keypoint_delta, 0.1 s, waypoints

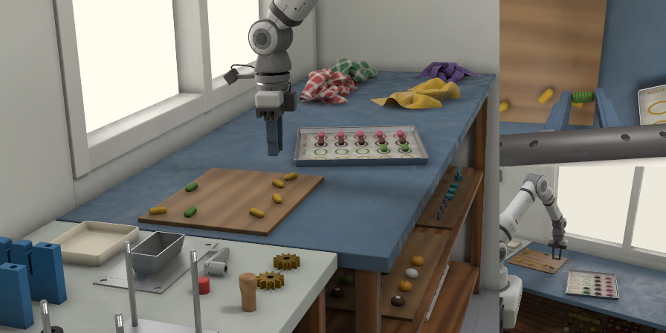R 33 418 1527, 0 100 -1, 24 1 97, 31. Base. Camera 490, -1 29 96, 100 5 0

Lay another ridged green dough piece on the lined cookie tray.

R560501555502499503496499495 B499500500
